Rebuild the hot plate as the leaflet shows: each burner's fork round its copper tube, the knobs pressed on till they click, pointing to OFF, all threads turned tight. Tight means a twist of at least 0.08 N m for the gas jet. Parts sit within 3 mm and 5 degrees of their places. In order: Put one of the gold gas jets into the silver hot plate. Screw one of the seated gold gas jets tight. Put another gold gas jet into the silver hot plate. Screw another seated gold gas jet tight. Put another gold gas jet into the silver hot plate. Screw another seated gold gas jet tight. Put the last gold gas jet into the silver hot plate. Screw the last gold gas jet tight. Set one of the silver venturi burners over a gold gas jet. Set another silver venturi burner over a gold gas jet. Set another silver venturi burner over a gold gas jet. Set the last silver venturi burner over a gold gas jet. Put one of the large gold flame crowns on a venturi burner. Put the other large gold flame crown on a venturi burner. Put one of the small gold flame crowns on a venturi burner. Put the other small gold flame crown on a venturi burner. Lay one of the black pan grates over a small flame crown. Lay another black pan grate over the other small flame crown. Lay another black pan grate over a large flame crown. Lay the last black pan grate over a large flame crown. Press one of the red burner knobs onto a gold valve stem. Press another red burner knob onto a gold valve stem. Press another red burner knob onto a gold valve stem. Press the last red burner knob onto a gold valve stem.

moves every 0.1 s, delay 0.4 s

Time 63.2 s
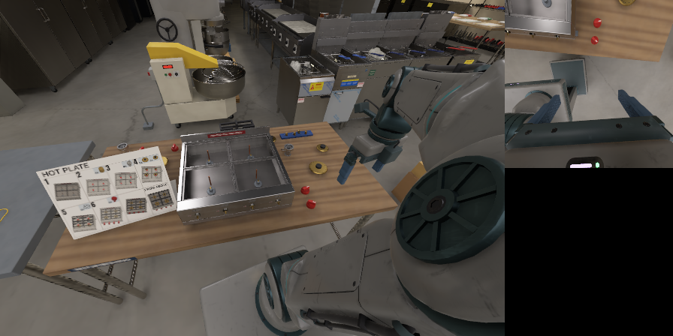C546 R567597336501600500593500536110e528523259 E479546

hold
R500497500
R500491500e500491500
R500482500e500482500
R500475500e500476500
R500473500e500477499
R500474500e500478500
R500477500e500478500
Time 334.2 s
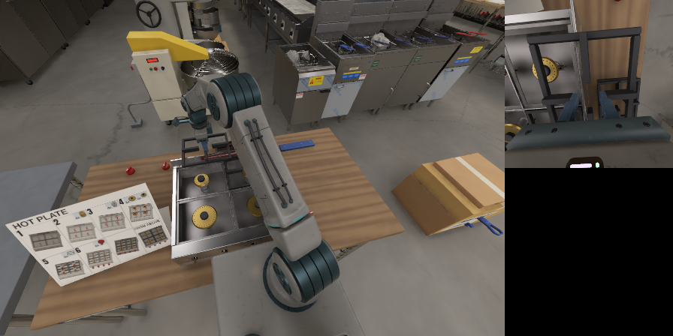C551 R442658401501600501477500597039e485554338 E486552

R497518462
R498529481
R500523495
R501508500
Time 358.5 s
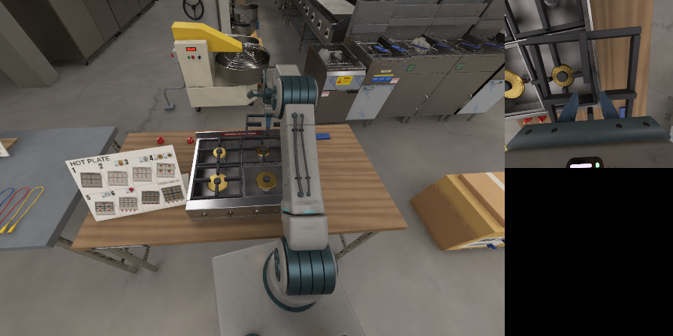C551 R516652439501600500502500600039e520564356 E486552

B432496556
B437496551
B443497546
B452498539
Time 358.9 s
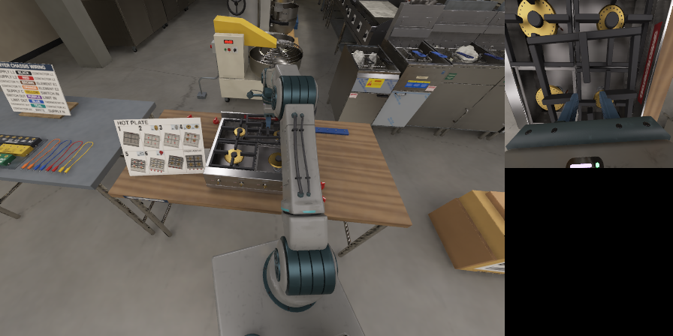C551 R516652439501600500502500600039e520564356 E486552

R502496500 B461498531
B471499524
B481499514
R502496500 B492499505
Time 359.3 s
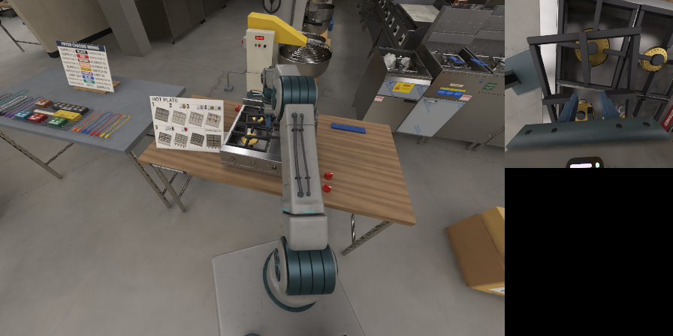C551 R516652440501600500502500600039e520564357 E486552

R502496501
R501496501
hold
hold
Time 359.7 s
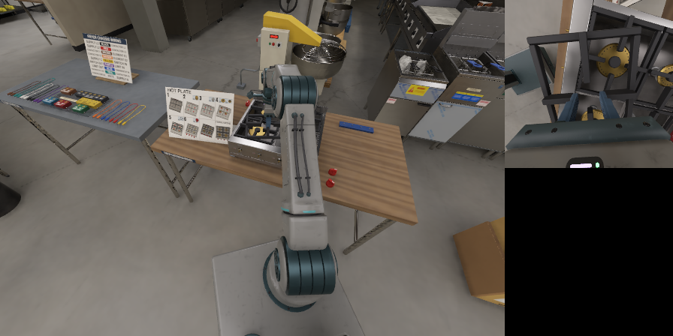C551 R516652439501600500502500600039e520564357 E486552

hold
hold
hold
hold
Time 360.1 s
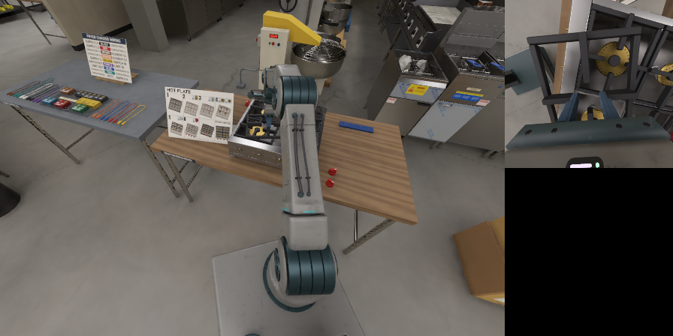C551 R517652439501600500502500600039e520564356 E486552

hold
R500499499 B500500500
hold
R507500499500501500500
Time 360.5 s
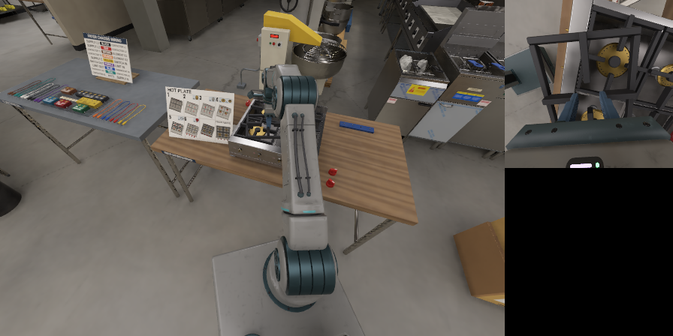C551 R516652439501600500502500600039e520564356 E486552

R526502499500506500500
R546507499500511500500
R557511499500513501500
R557511499501513501500
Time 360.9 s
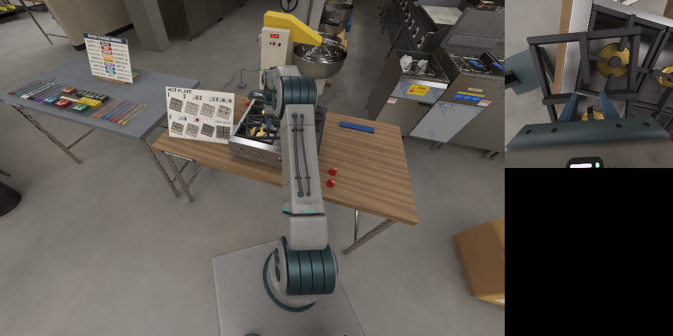C551 R517653439501600500502500600039e521565356 E486552

R555510498501512500500
R552511498500512500500
R544516499500510500500
R532517500500507500500
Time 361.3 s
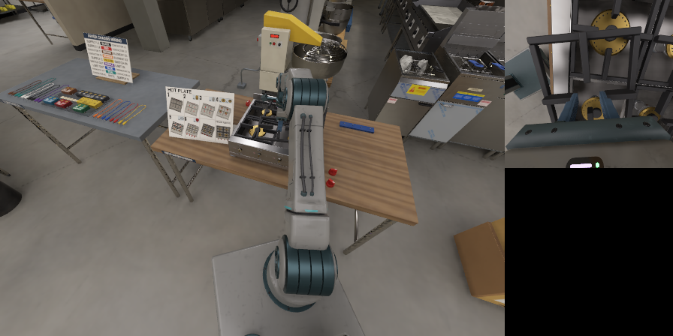C551 R537659439500600500518500598039e530567357 E486552

R516510499
R505499499501501500500
hold
hold
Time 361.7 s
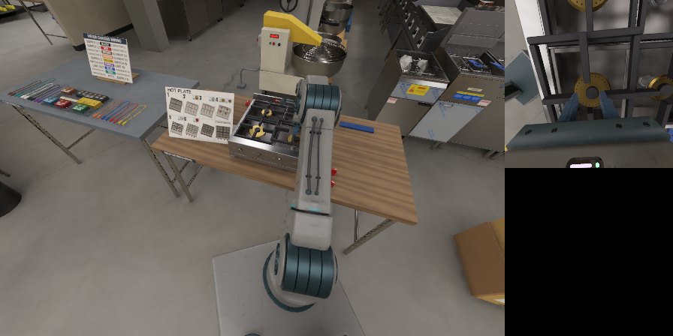C551 R555667439500600500532500595039e538573359 E486552

hold
hold
hold
hold
